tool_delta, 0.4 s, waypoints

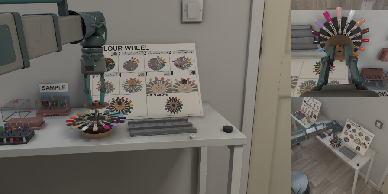R -159 211 793, 1 100 0, -99 1 -14, 25. Base. Camera 323, 0 25 97, 100 1 0

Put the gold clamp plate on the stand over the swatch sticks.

R500503507499500500490 B500500500
